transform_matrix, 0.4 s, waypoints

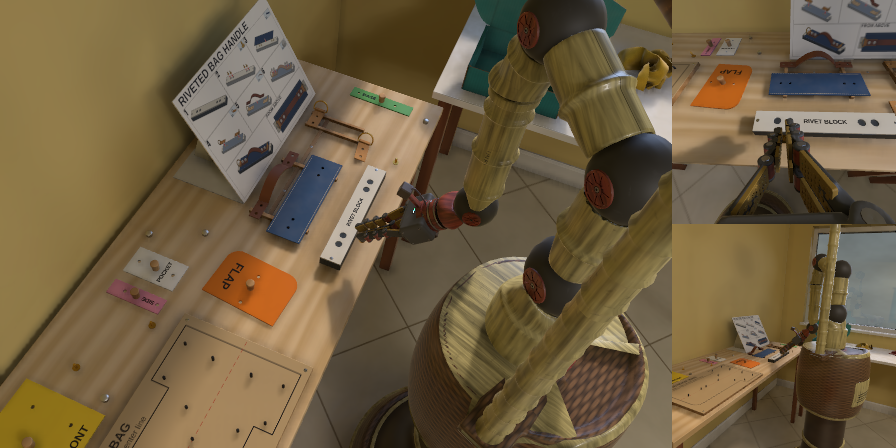R 423 -10 77, 63 32 -71, 46 -89 0, 4. Base. Camera -32 624 1172, 38 -45 -81, -69 -72 7
matrix: 0.631 0.458 0.626 0.423 0.327 -0.889 0.321 -0.010 0.703 0.002 -0.711 0.077; gripper: 0.004
base: 0.000 0.000 0.000

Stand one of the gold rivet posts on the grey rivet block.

matrix: 0.685 0.458 0.567 0.452 0.355 -0.889 0.289 0.017 0.636 0.003 -0.772 0.072; gripper: 0.000
